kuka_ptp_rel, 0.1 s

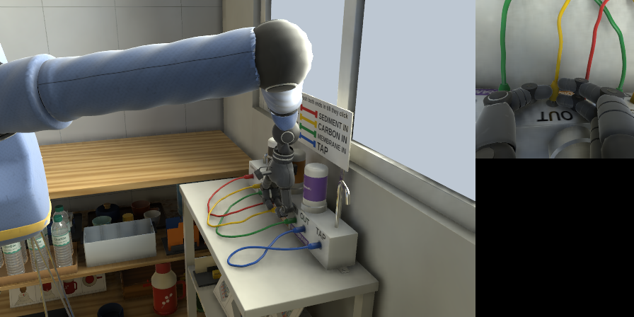R joints 104 37 -120 100 -59 11 71, 791 -179 47, 2 16 -99, 12 98 16, 7, tips 0 -16 158, 15 14 160, -15 13 160. Torso joints 577. Base. Camera 111 -1188 641, 45 83 -33, 88 -48 0

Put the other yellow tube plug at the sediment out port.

GRIP(0.0)
